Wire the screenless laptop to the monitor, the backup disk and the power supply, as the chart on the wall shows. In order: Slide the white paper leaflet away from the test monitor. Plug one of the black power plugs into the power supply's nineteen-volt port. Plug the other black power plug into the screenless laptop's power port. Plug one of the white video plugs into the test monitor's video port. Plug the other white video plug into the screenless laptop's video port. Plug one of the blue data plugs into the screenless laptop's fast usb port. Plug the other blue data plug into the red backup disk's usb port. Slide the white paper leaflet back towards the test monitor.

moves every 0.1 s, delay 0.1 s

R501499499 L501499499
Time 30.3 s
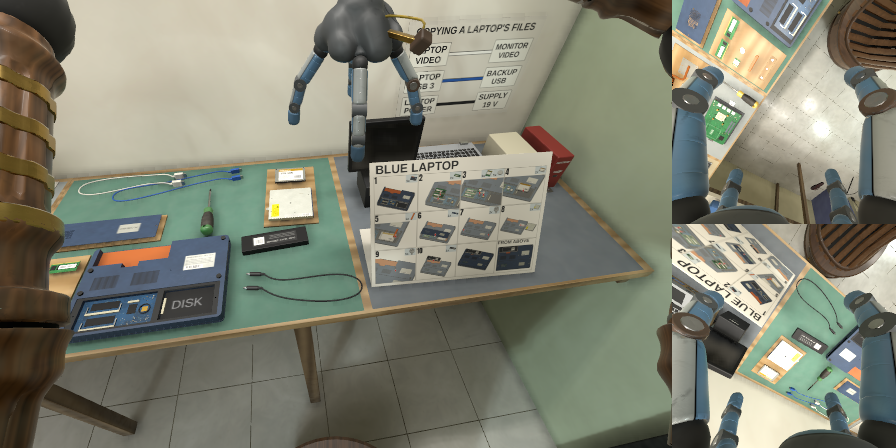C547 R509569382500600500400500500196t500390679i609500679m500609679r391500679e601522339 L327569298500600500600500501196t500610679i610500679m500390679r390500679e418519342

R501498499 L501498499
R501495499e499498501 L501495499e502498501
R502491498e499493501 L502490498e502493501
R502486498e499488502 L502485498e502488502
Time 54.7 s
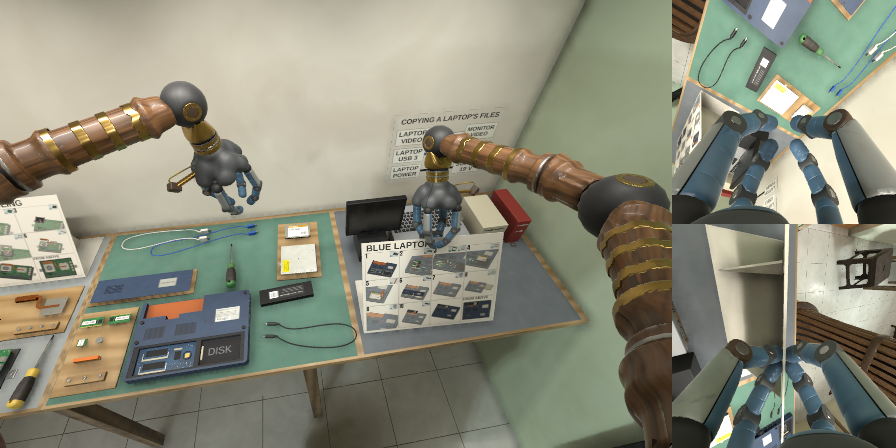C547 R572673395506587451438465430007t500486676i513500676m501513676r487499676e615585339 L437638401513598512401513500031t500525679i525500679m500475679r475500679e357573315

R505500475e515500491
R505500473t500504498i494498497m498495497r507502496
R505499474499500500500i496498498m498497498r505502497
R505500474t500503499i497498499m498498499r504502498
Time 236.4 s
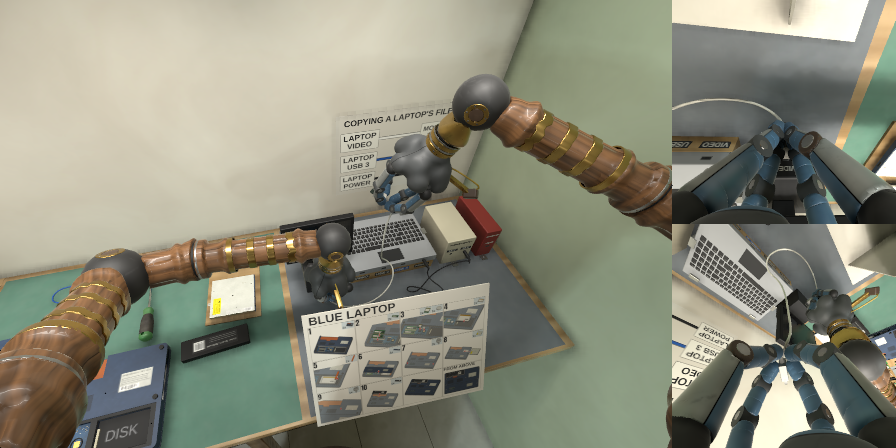C547 R531620384463591521409470470011t500485679i514501678m502515679r479499679e642586318 L495700368495599512452508413000t500508682i511501684m501491683r488504685e399622330

hold
hold
hold
L498500504
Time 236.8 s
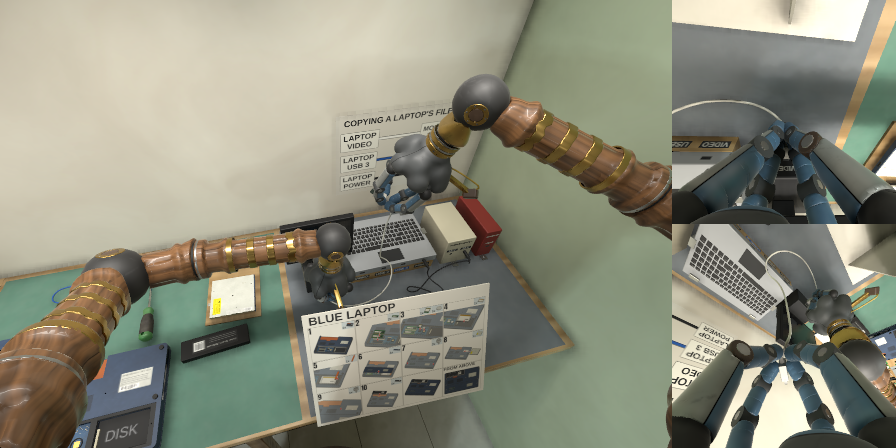C547 R531620384463591521409470470011t500485679i514501678m502515679r479499679e642586318 L495700368495599512452508413000t500508682i510501684m501492683r488504684e399622330

L497500507
L497499509
L497499510
L497500509
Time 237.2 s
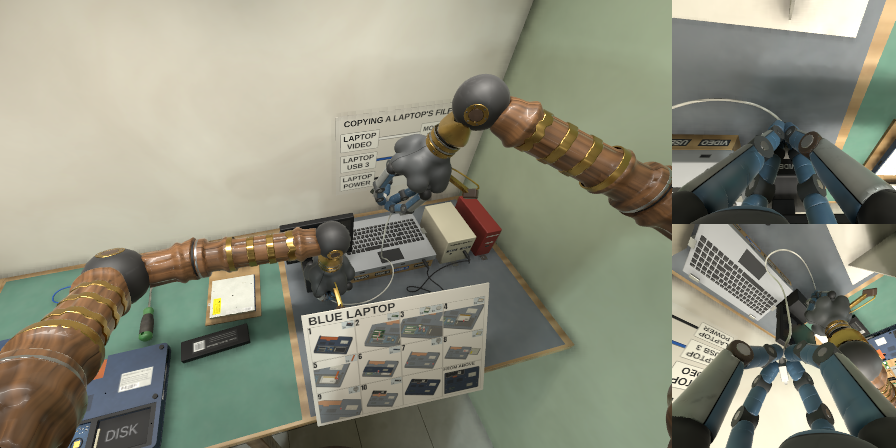C547 R531620384463591521409471470011t500485679i514501678m502515679r479499679e642586319 L494700370495599512452508413000t500508682i511501684m501492683r488505684e399622330

L496500509
L496500509
hold
L496500509
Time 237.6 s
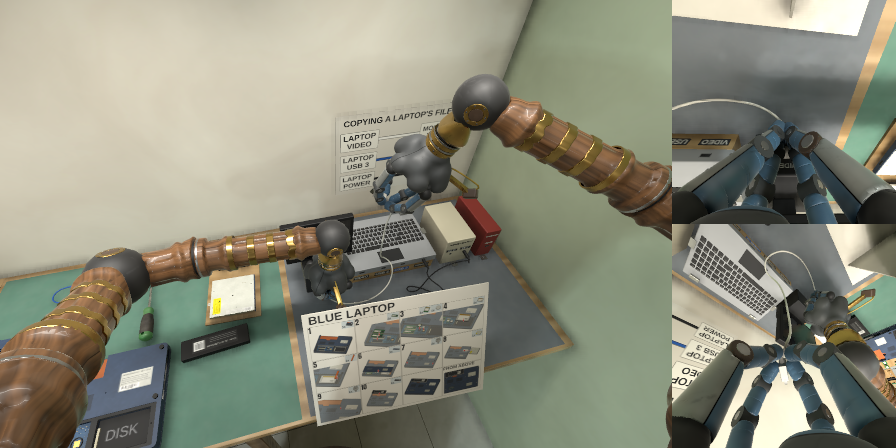C547 R531620384463591521409470470011t500485679i514501678m502515679r479499679e642586319 L494700371495599511452507413000t500508683i511501684m502492683r488505684e399622331

hold
hold
L497500505
L497500502
L498500500
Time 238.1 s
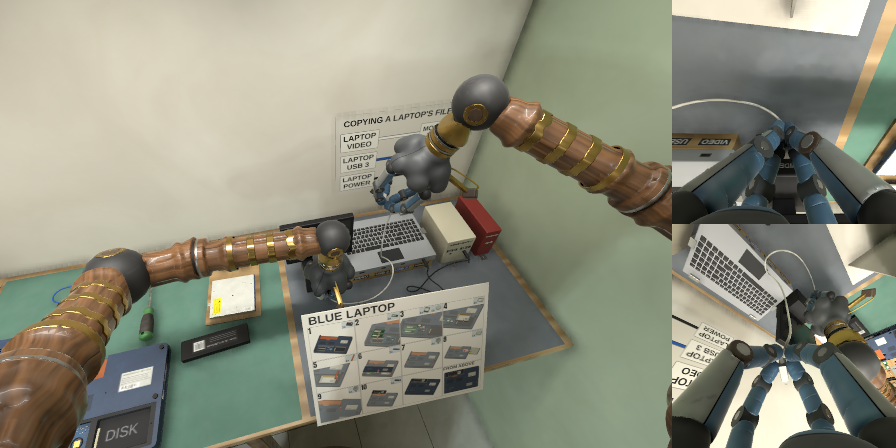C547 R531620384463591521409470470011t500485679i514501678m502515679r479499679e642586319 L494700370495599512452508413000t500508683i511501684m501492683r488505684e399622331

L499499497e499498501
R499499498 L499499495m499539475e499498501
L500499494e500500501
L500499495t500475485i462500477m499536478r538496476
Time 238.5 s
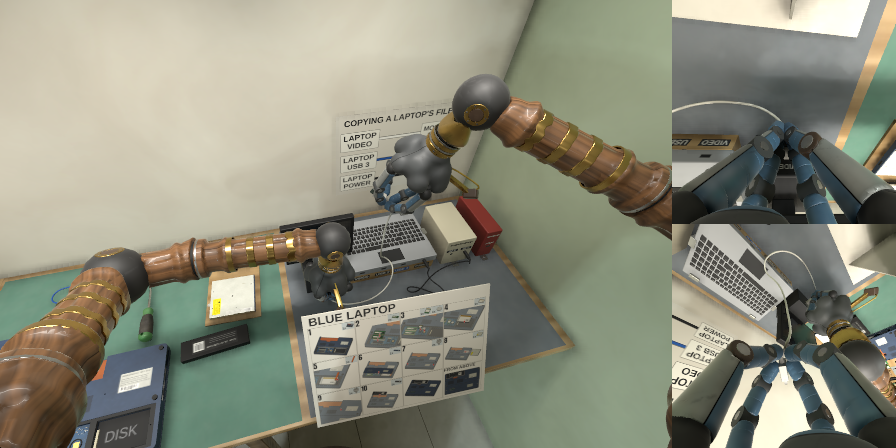C547 R531620383463591521409470470011t500485679i514501678m502515679r479499679e642586318 L495700368495599512452508413000t500507682i510500684m501491683r488503685e399621329

Lt500474484i460500475m499539476r541497474
Lt500473483i459501473m500541474r542497472
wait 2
L500500498t500475484i459501474m500540475r541497473
L499500499t500486490i472501483m500527484r529497482
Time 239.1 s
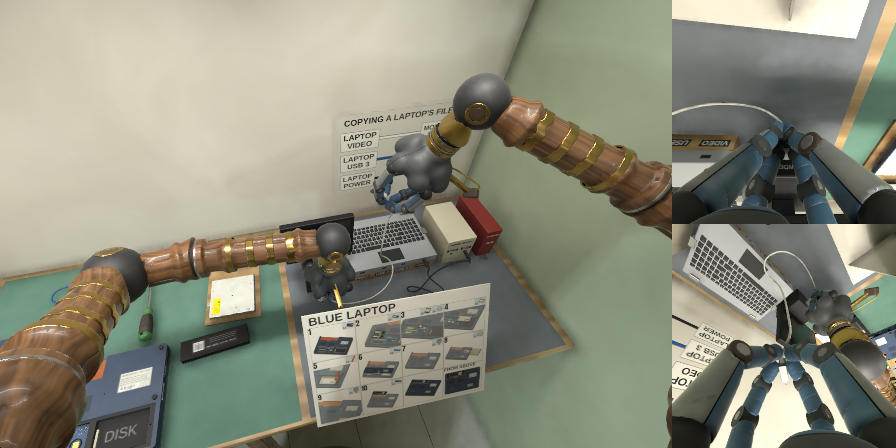C547 R531619383463591521409471470011t500485679i514501678m502515679r479499679e642585318 L495699368495599513452509413000t500506682i510499684m500490684r487503685e399621330

Lt500506496i498501493m500499496r503497492
L500499497t500520499i514501495m500481498r482497498
L500499497t500523499i522500498m500478495r482497495
L500499496t500519500i517500498m500477495r481497496
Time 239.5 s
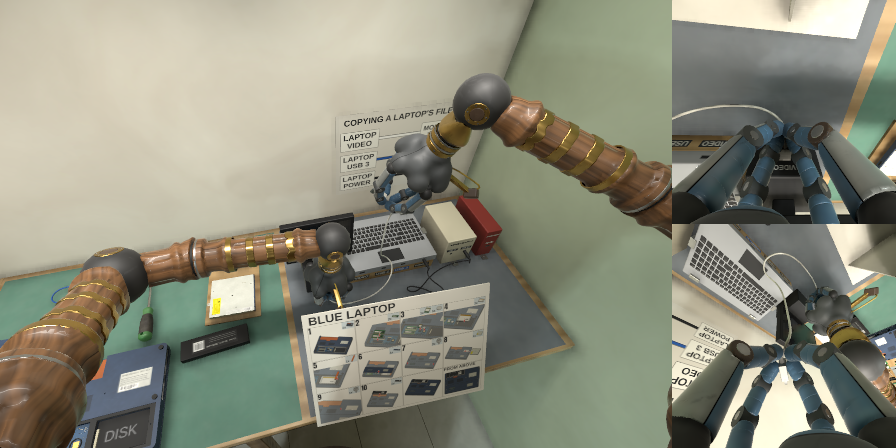C547 R531619383463591521409470470011t500485679i514501678m502515679r479499679e642586318 L495699368495599512452508413006t500513679i513500681m500487682r485502681e399621330

L500499497t500507499m499484496r486498496
L500500497m500496500r494499499
Lt500499500m500503502r501500501
Lr504501502
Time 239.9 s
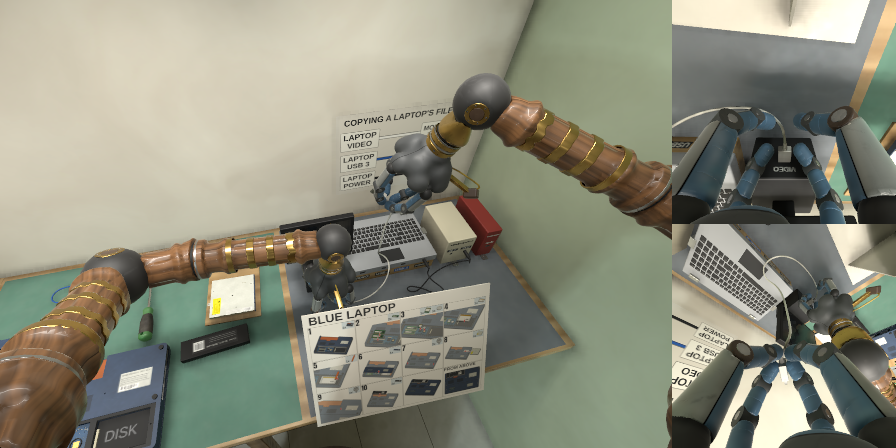C547 R531619383463591521409470470011t500485679i514501678m502515679r479499679e642586318 L495699367495599512452508413046t500530679i529500679m500465677r466499677e399622330

hold
Lr503500501
L499499499
Lr501500500
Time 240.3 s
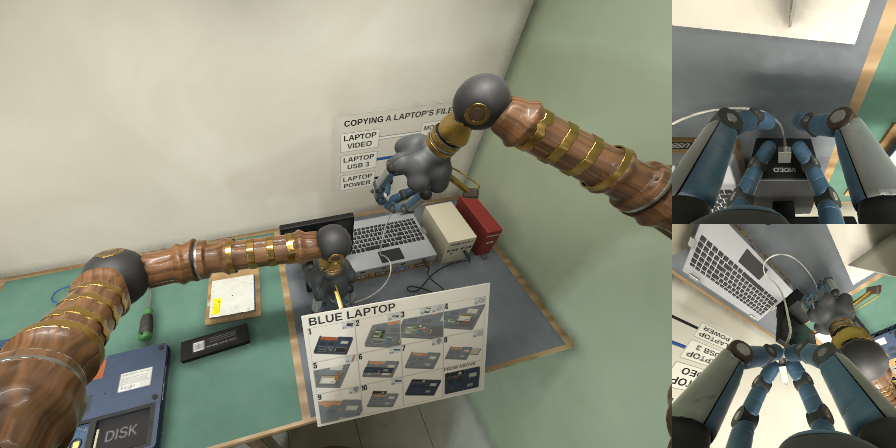C547 R531619383463591521409470470011t500485679i514501678m502515679r479499679e642586318 L495699367495599512452508413040t500530679i530500679m500470679r470500679e399622330

hold
hold
hold
R498502497500500501500 L499492499t500504500i504500500m500496500r496500500
R497505495501499502500 L499482499499500499500
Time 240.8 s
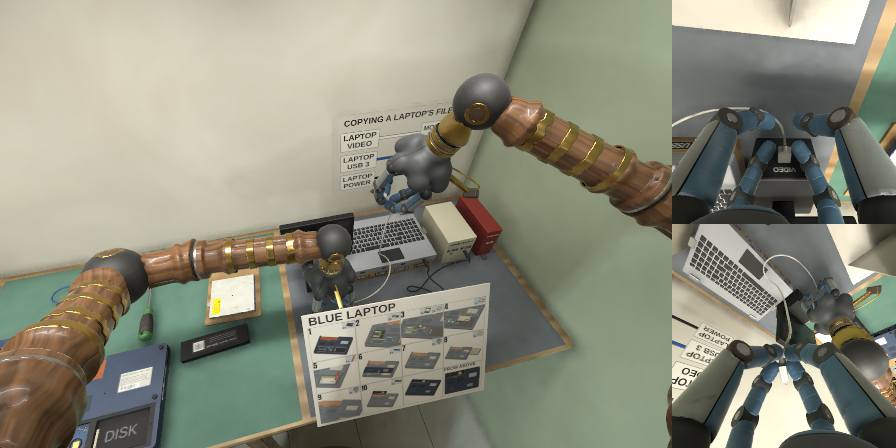C547 R531619383463591521409470470011t500485679i514501678m502515679r479499679e642586318 L495699367495599512452508413040t500530679i530500679m500470679r471500679e399622330

R498506495501498502500 L498472501497500498500r496500500e497487506
R498506495501499502500 L498464503494500497500
R498506495501499503500 L497456507492500497500
R497506495501499503500 L496450510491500496500
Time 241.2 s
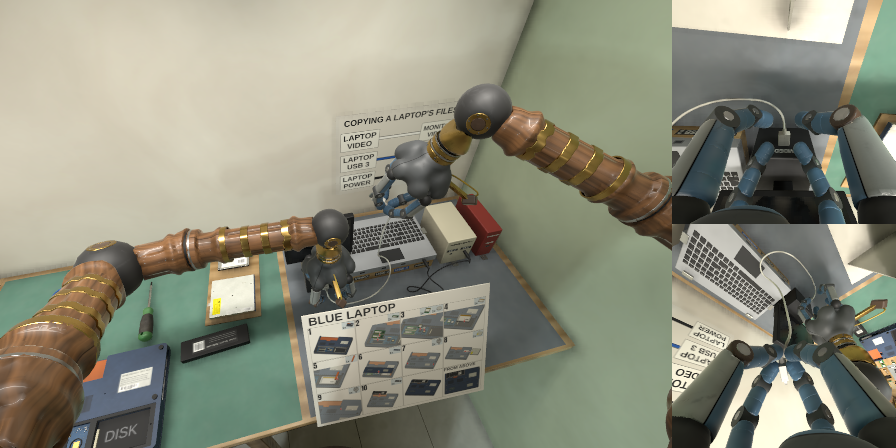C547 R530622382460589521411468468011t500485679i514501678m502515679r479499679e643590316 L495688368497600508452506413048t500534679i533500679m500466679r467500679e397617331

R497506495501499502500 L496443513494499495500e496476510
R497506494501499502500 L496438514497499493500e492475508
R497506494501498502500 L497436513496497484500e483488497
R497506495501498502500 L499438512494495474500e475505484
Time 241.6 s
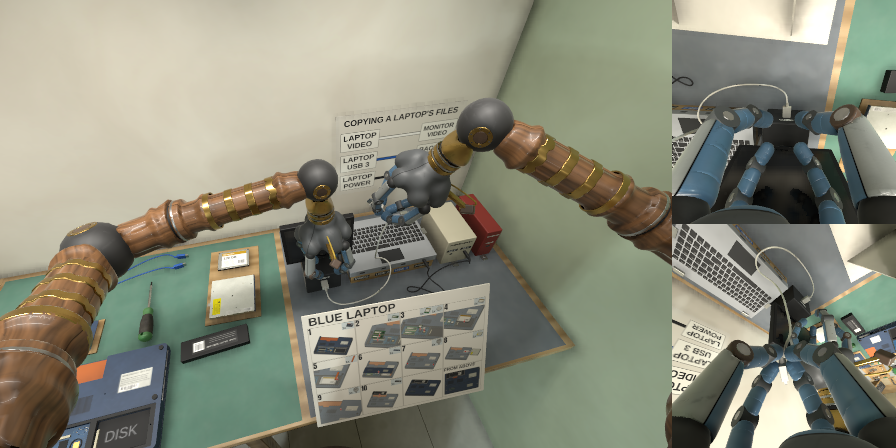C547 R529625380457587522413465466011t500485679i514501678m502515679r479499679e644595312 L494664373505600499453502412048t500534679i534500679m500466679r466500679e394608334

R497506495501499502500 L499438512492494470500e477514480
R497506495502499502500 L499439512492494469500e484518481
R498506495502499503500e502509493 L500439512491495469500e490520483
R498506495501499503500 L503443511491495470500e498521486
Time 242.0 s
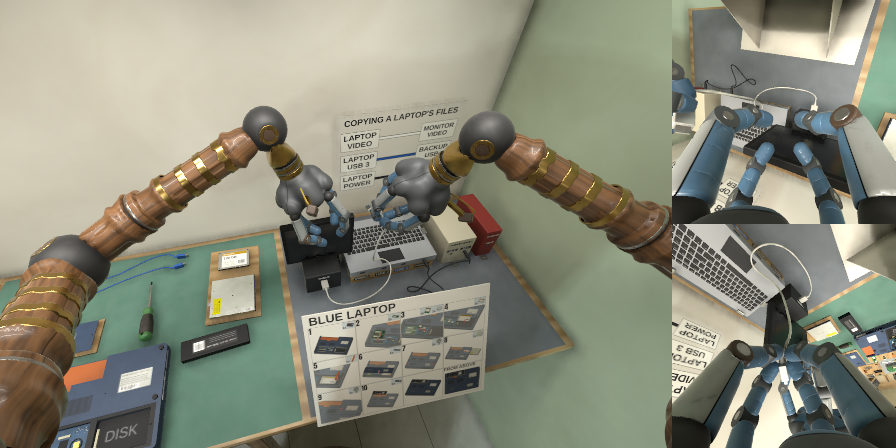C547 R528628378453585523415463463011t500485679i514501678m502515679r479499679e645599309 L495637378545589492463510408048t500534679i534500679m500466679r466500679e385612327

R499506495501499502500 L512458508492496473500e507523490
R499506495501499502500 L523477503493497478500
R499507495501499503500 L529498498496498487500
R498506495501499502500 L528513495
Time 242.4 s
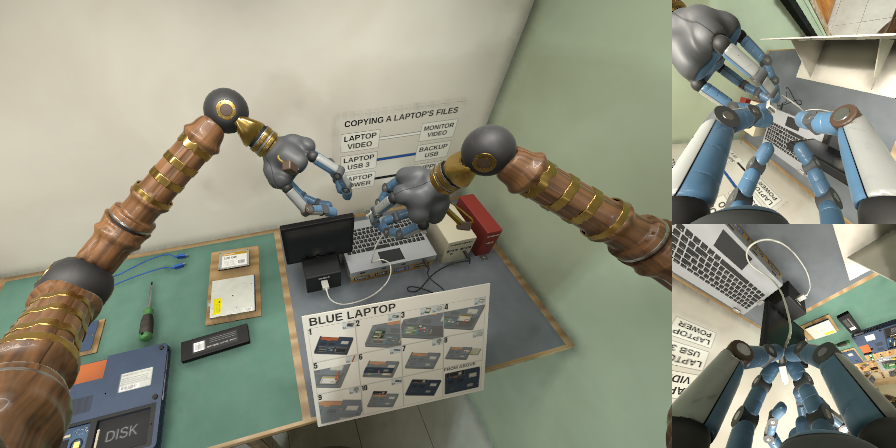C547 R528631377450583523417461461011t500485679i514501678m502515679r479499679e647603306 L502618382575565486472512405048t500534679i534500679m500466679r466500679e386621323

R498503496501499501500 L517512496
R499500498 L505504498
hold
hold
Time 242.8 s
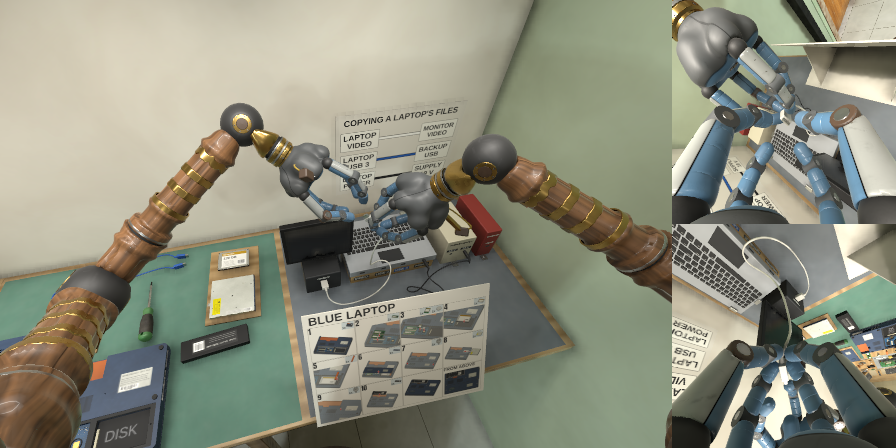C547 R527633376448582524418459460011t500485679i514501678m502515679r479499679e646606304 L509622381578561486474512404048t500534679i534500679m500466679r466500679e390625323

hold
hold
L506506497499501499500t500497500i498500500m500502500r503500500
L513512496499502499500t500495500i495500500m500505500r505500500
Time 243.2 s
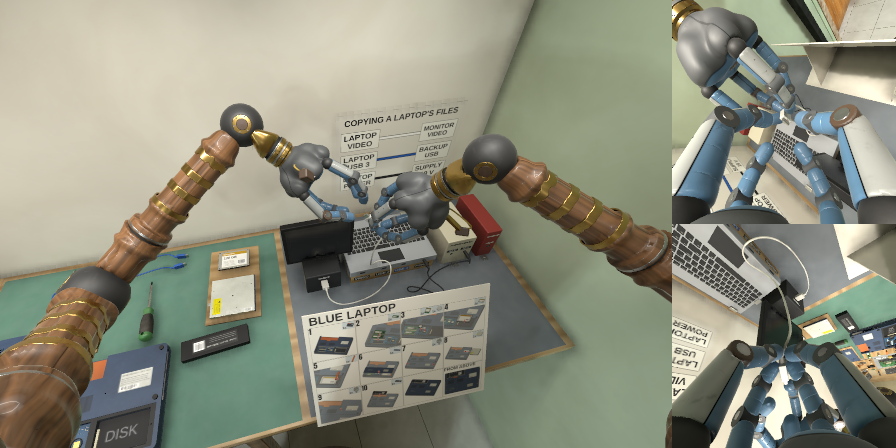C547 R527633376448582524418459460011t500485679i514501678m502515679r479499679e647606304 L509622381578561486474512404048t500534679i534500679m500466679r466500679e391625322

L517515495500502499500t500495500r505500500
L518514495t500499500i499500500m500501500r501500500
L514511495500501499500t500495498i493500497m500507497r508500497e507504501
L509507496t500499500i498500500m500502500r502500500
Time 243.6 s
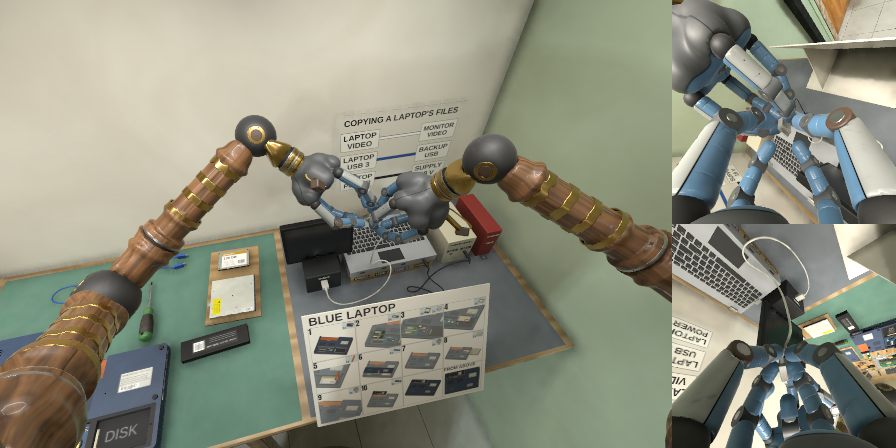C547 R527633376448582524418459460011t500485679i514501678m502515679r479499679e647606304 L516628379578560484471511405039t500529679i530500679m500470679r471500679e395629322

Lt500495498i493500497m500507497r507500497
Rr501502499 L501501498t500491496i487500494m501513494r513500494
Lt500502501i502500501m501498502r498500501
Lm501494504
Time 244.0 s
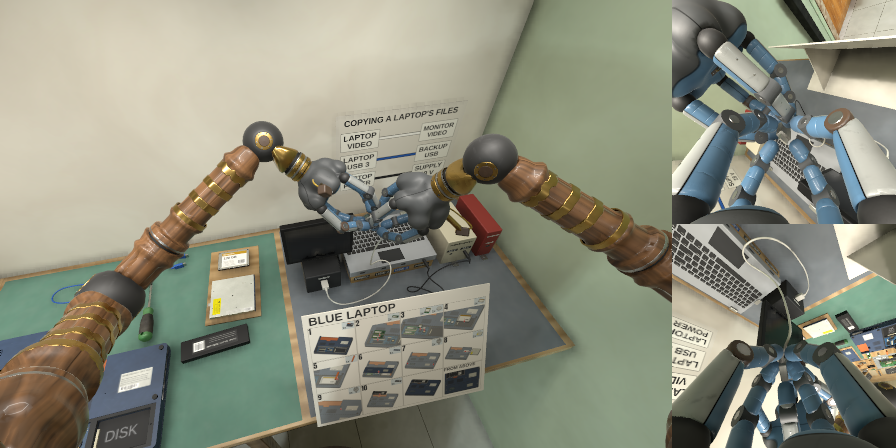C547 R527633376448582524418459460010t500485678i514501678m502514679r480498679e647606304 L519630379579560483471512405027t500524677i522500675m499478675r478500676e396629323

Lt500507503r491500504
Lt500500502i501500502m501497503r499500502
Lt500492500i493500501m501504502r508500501
L500499498t500486499i489500500m501509501r512500500
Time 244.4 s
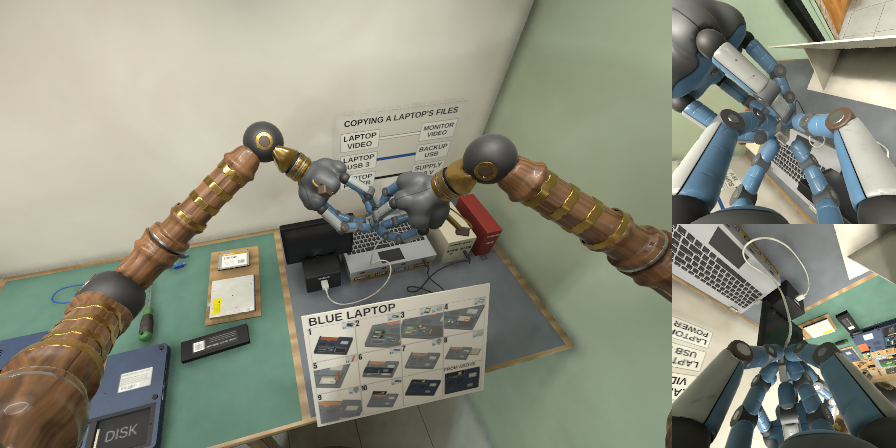C547 R527633376448582524418459460010t500485678i514501678m502514679r480496679e647606304 L519630379579560483471512405033t500529679i527500679m499477677r473500679e396629322

Lt500490499m501506501r509500500
Lt500495497i494500496m501504497r506500496
Lt500492494i489500493m501509493r510500493
Lt500486491i482500488m501516489r517500488
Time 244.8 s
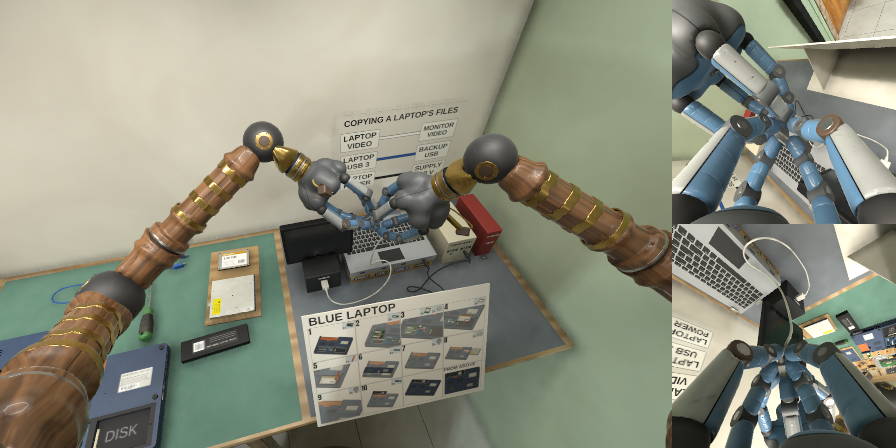C547 R527633376448582524418459460009t500485679i514500678m501513678r480497679e647606304 L519630379578560483471512405018t500520680i519500679m499483679r482500679e396629322

Lt500486491i482500489m501516490r517499489
Lt500487492m501514492
Lt500488493i482500489
Lt500490494i481501488r515497490
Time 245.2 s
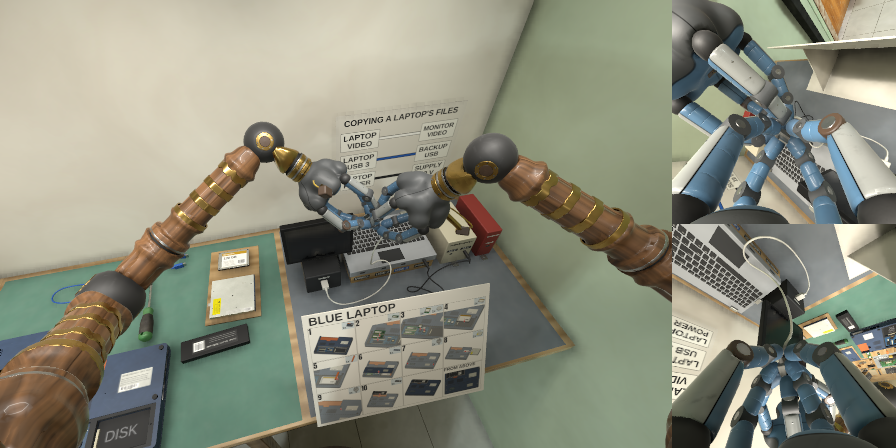C547 R527633376448582524418459460008t500485679i514500678m501512678r479498679e647606304 L519630378578560483470512405011t500517677i518500677m499486675r484502677e396629323

Lt500495497i482499489m501514491r517498489
hold
Lm501515491
Li482498490r517498490
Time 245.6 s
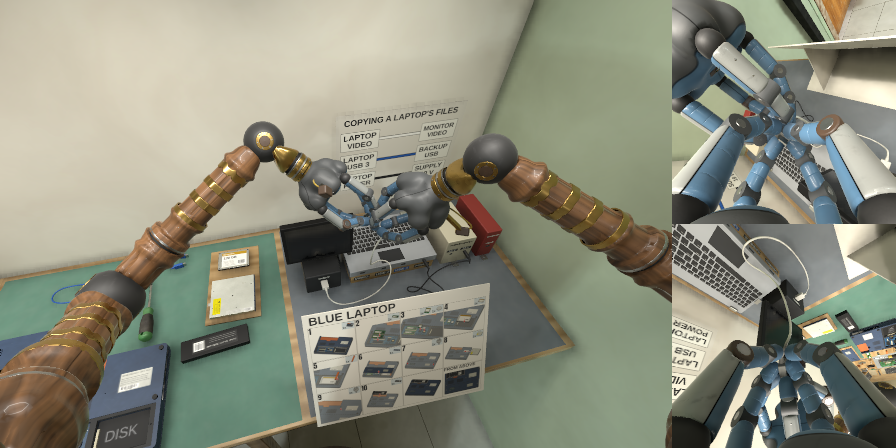C547 R527633376448582524418459460009t500485678i515500679m502513678r479498679e647606304 L519630379578560483471512405006t500512674i518501677m499486675r484502676e396629323

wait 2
R500501499t500499500i501500500m498501500
R501502498t500494500i506500500m498507500r498502499 Lt500496498i482497489
R502502498t500489500i511500500m498512500r495501499
R503502498t500489501i512500501m498513501r494501500
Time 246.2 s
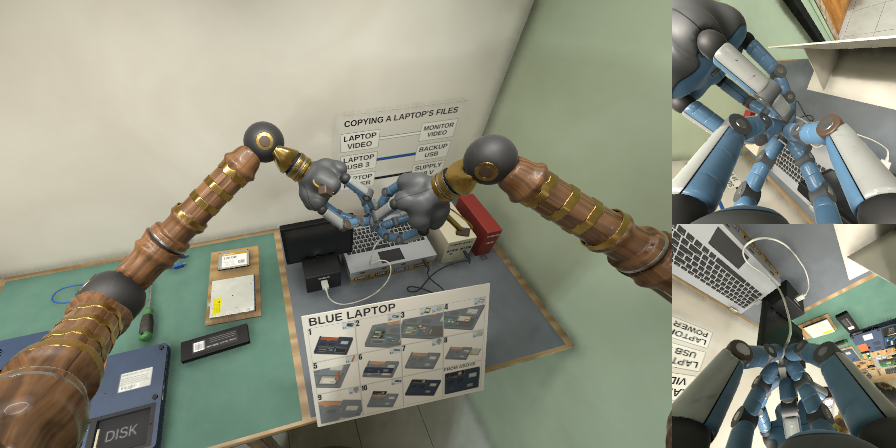C547 R528633376448582524418459460012t500483678i516500678m502515678r478499679e647606303 L519630379578560483471512405006t500512674i518501677m499486675r484502676e396629323

R503502498m499512501r495500500
R502502498t500497500i505500500m499509501 L499499499499499500500i482496489m500515490
R501501499500498501500m499504500r499500500 L499499499492493502500
R501501500501495502500m500500501 L499499499484487504500
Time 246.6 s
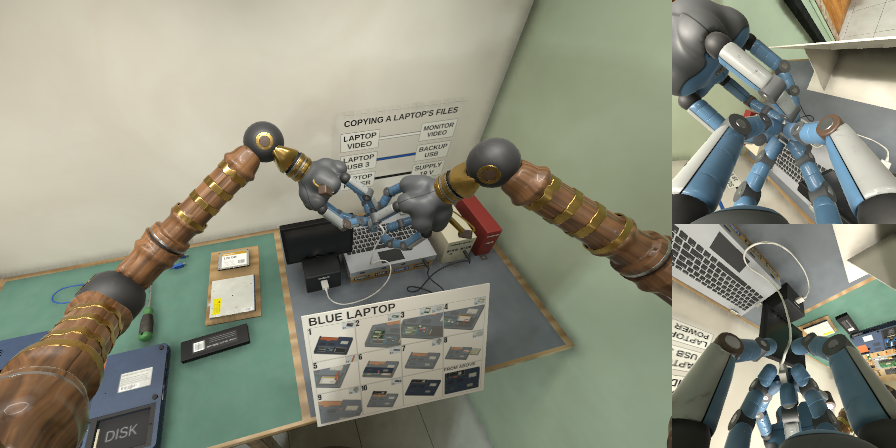C547 R529635375448582524418459460037t500473679i527500679m500529679r472500679e647607302 L519630379579560483471511405006t500512674i518501677m499487675r484502676e396629323

R501502501501493503500m500498500 L499500499475481505500
R501503501501492504500 L499500498468476506500e499497502
R501504501502491505500 L499499498466474507500
R501503501502491505500 L499498499466474508500
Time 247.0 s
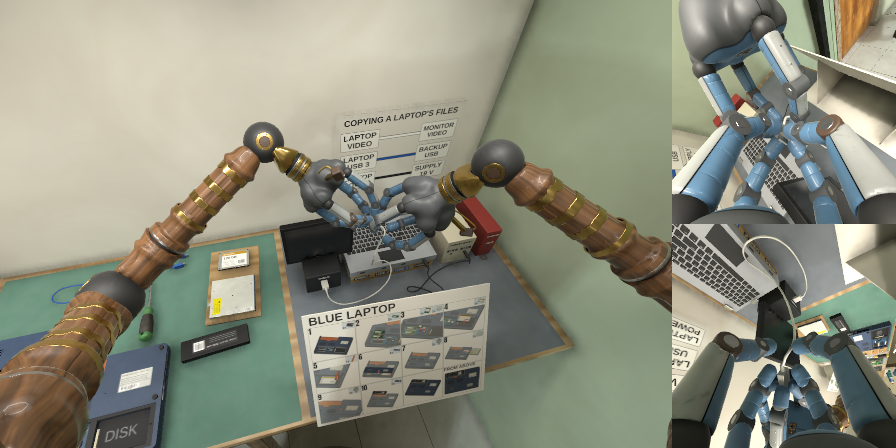C547 R529636376442579519424456452037t500472679i528500679m500529679r472500679e648610299 L519630379579560483499475403006t500512674i518500677m499487675r484502676e395629323

R501502501501493504500 L499499499466474508500r517497490
R500502500501495503500 L499499499465473507500e498496502
R499501499501497502500 L499499499465473507500
R499499499 L498499499467474507500
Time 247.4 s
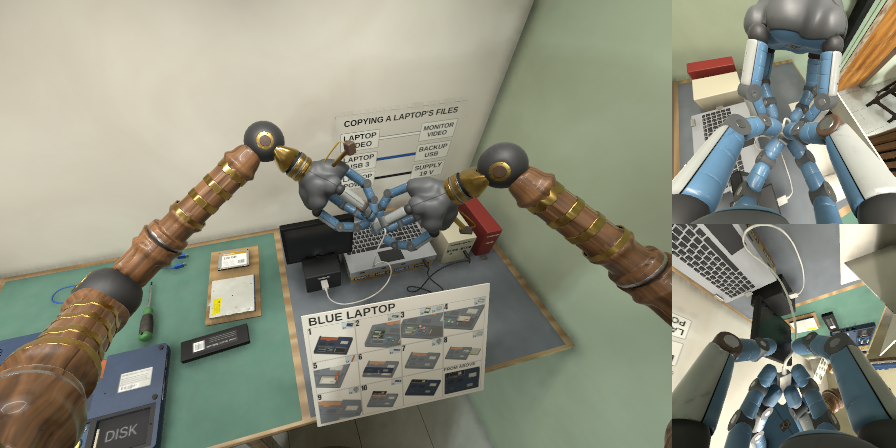C547 R530637377435575514433453443037t500472679i528500679m500528679r472500679e647614297 L519630379578560483538433436006t500512674i518500677m499487675r484502676e394627323

L499500498472479506500
L499499498479484504500
L499499499489491502500i482496489
hold
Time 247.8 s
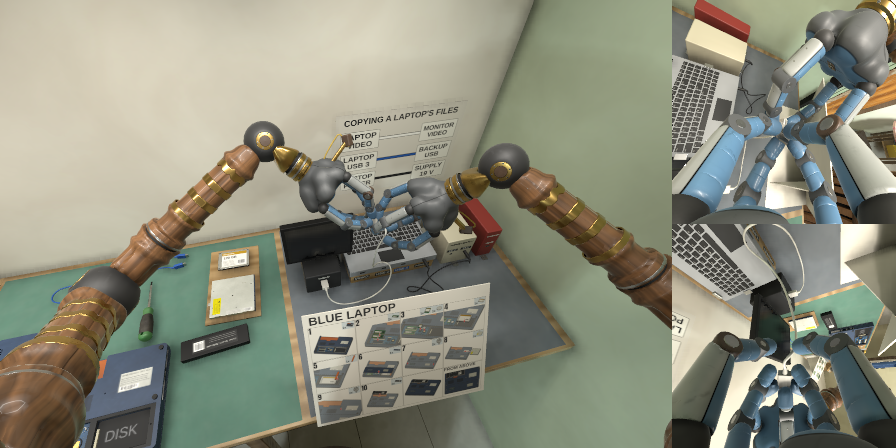C547 R530637377434574514434452442037t500472679i528500679m500528679r472500679e647615296 L519630379578560483558420485006t500512674i518500677m499487675r484502676e394627323

hold
Lm501515490
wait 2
R498500498499503504500t500502500i498500500m500497500r502500500 Lr517496490
R497500497498505508500t500504500i496500500m500495500r505500500
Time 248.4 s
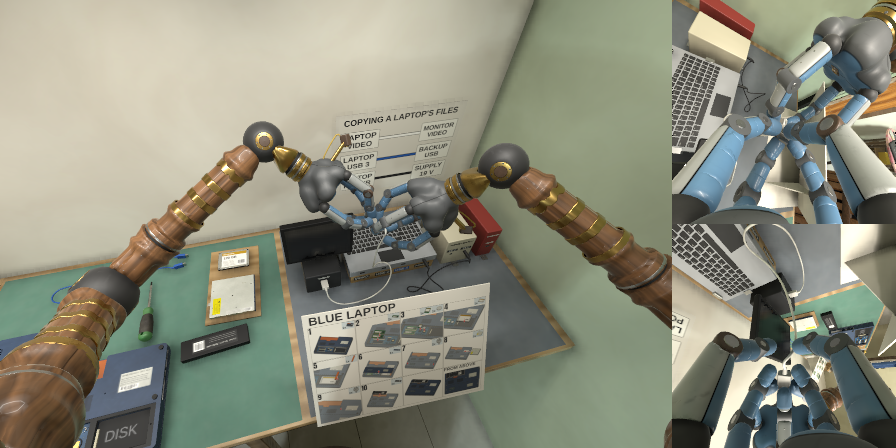C547 R530637377434574514434452442037t500472679i528500679m500528679r472500679e647615296 L519630379579560484559420488006t500512674i518500677m499487675r484502676e394627323

R497499497499504506500t500504500i496500500m500495500
R496498498t500504500i496500500m500494500r505500500 Li482496489
R496497500t500504500i495500500m500494500r505500500
R496497500t500504500i495500500m500494500r505501500
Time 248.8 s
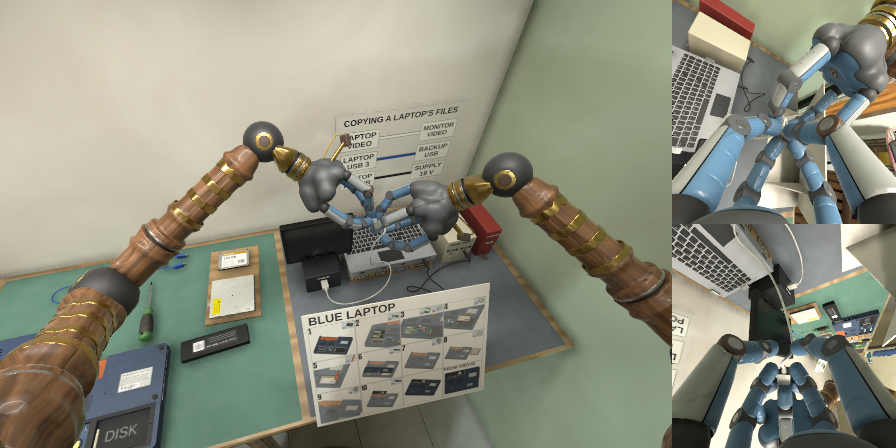C547 R529637376430569516435446446027t500477679i525500679m500524679r476499679e646620293 L519629379579560484559420488006t500512674i518500677m499486675r484502676e393627323

R496497500t500504500i495500500m499493499r506501500
R497497499t500504500i494500499m498493499r506502499
R497497499t500504500i493500499m498493499r507503499
R498498499t500504500i493500499m497493499r507503499e500496504
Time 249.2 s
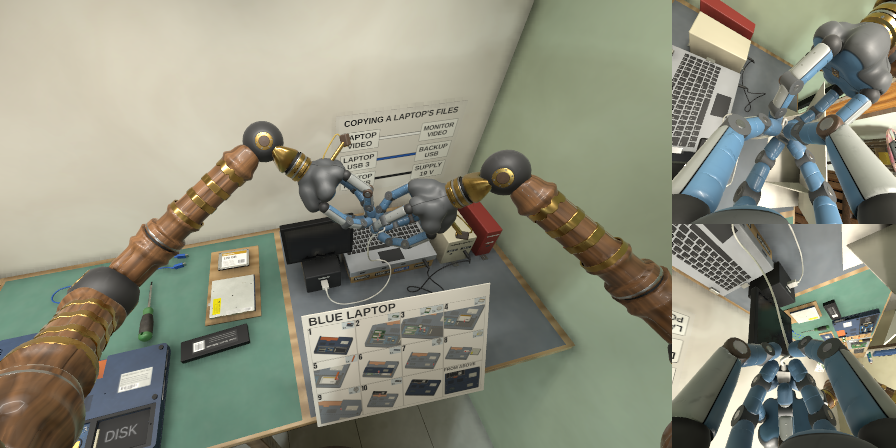C547 R528636377430569516435446446017t500482679i521500680m503518680r480497680e646619294 L519629379579560484559420488006t500512674i518500677m499486675r484502676e394627323

Rt500505500i494500499m497494499r507503499 Li482495489
Rt500505500i493500499m497494499r507503499 Lr517496489
Rt500505500i493500499m497499499r507503499
Rt500505500i493500499m497500499r502503499 L500500498
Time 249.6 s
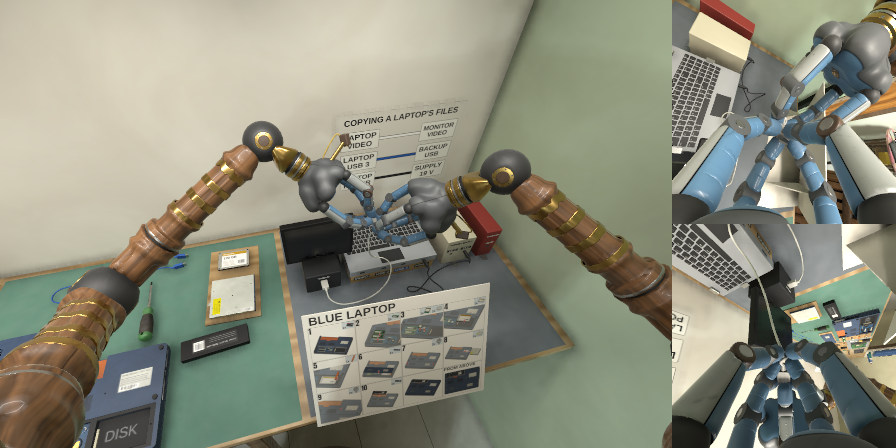C547 R528636377430570516435446446006t500487679i516500680m503512680r485497680e646618294 L519629379579560484558420488006t500512674i518500677m499486675r484502676e393627323

Rt500506499i491500498 Lt499497498
Rt500507499i490500499
Rt500508499i492499499
Rt500509499i496499497
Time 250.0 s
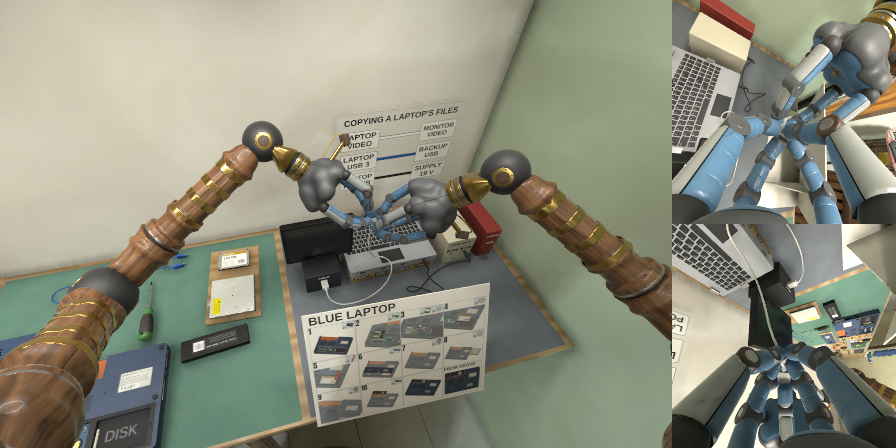C547 R528636377430570516435446446005t500490681i513501682m502514679r485498680e646618294 L518629379579560484558420488006t500512674i518500677m499486675r484502676e393627323

Rt500513493i480499490m498486493r516502492
Rt500519487i467498482m498475485r527502484
Rt500523483i459498476m498468479r534502478 Lt500498499i491498495m501508495r509498495
Lt500501500i499500500m500501500r501500500
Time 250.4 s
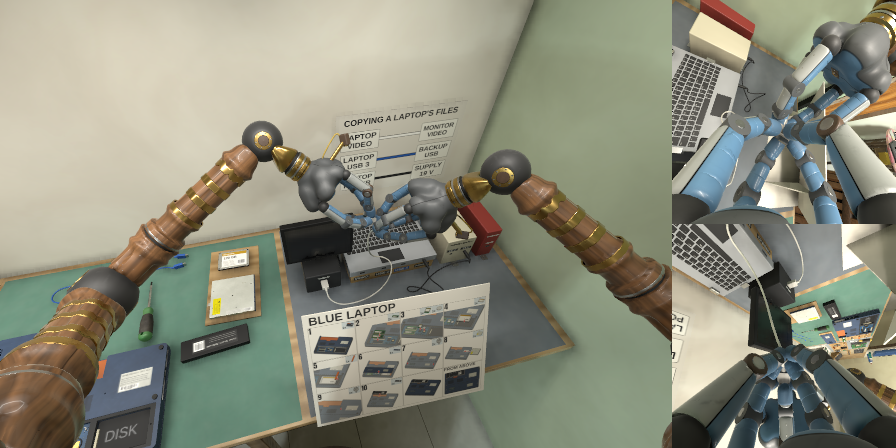C547 R528636377430570516435446446000t500493681i512501683m502512679r487497680e646618294 L518629379579560484558420488006t500512674i518500677m499486675r484502676e393627323

Li501500500m500499500r499500500
Ri461500475 Lt500502500i501500500m500499500r499500500
Lt500502500i502500499m500498499r498500499
Rt500522485i463499477m498474482r530503480 Lt500503500i502500499m500498499r497500499
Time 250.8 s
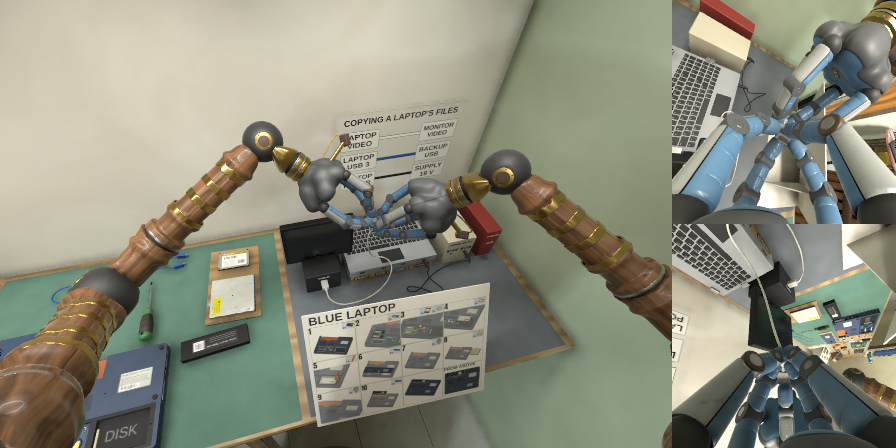C547 R528636377430569516435446446000t500492681i510501683m502510678r487497680e646618294 L519629379579560484558420488010t500514674i520500677m499484675r482502677e394627323

Rt500517490i472499484m498481489r522503487 Lt500508502i506500500m501492501r493499501
Rt500513492i477499488m498486492r517503490 Lt500510503i507500501m501489503r492498502
Lt500509504i505500502m501491504r494498503
Lr496499502
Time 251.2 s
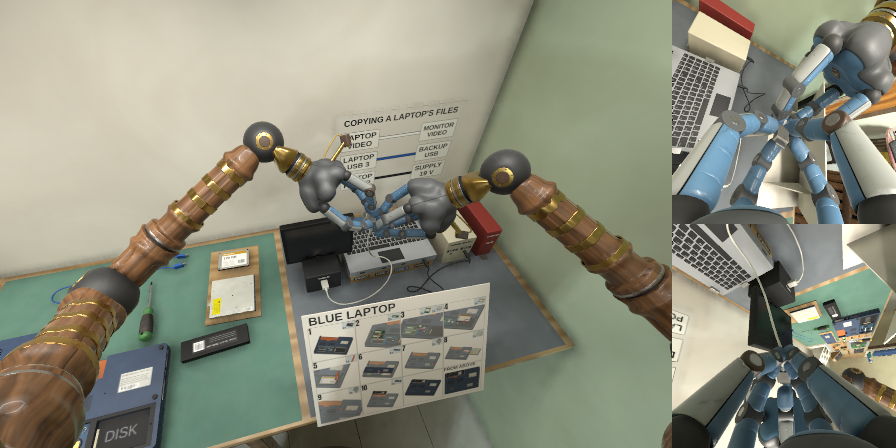C547 R528636377430569516435446446000t500492681i511501684m502511679r487497680e646618294 L519630379579560484558420488024t500521676i525500677m499478676r477501677e394627323

Lt500503501
hold
Lt500501500
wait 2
L492494500
L485488502e492491502
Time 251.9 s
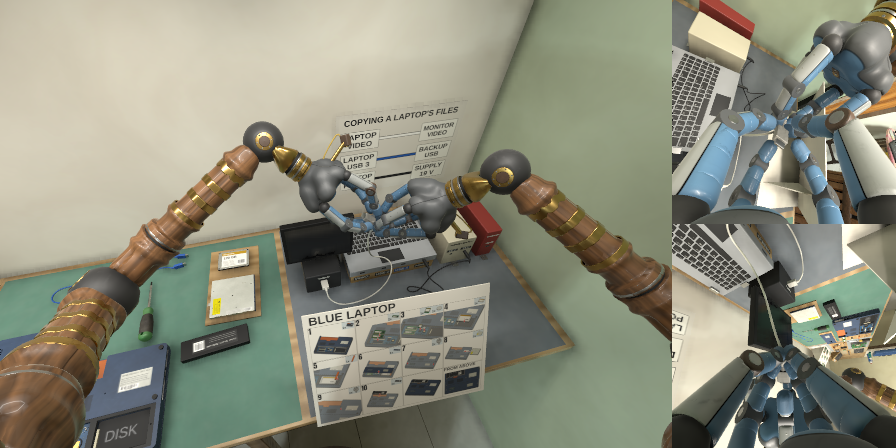C547 R528636377430569516435446446000t500492681i510500684m502511679r487496680e646618294 L519630379579560484558420488035t500527678i527500679m500472679r473500679e394627323

L477483503e488488502
R498499499499501499500 L472481504e487489500
R497499499495505496500 L466485505e486492496
R497500499489510492500 L461492505e484496492
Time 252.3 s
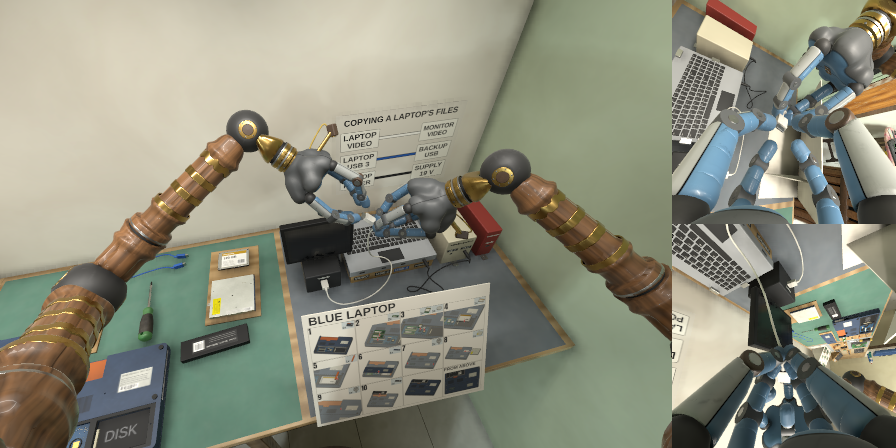C547 R528636377430570516434446447000t500492681i510500684m502511679r487496680e646618294 L510623380579560484559420488035t500527678i527500679m500472679r473500679e388623323

R496501499484516488500t500515491i475500486m498484491r519504489 L455506504e483504485
R494501499480521484500t500517490i472500484m498481489r522504487 L453517502e484509481
R493501499480524482500t500519489i469500482m498479487r525503485 L460519501e488509483
R493504499482525482500t500521487i466500479m498476484r528503482 L471515500e492506488
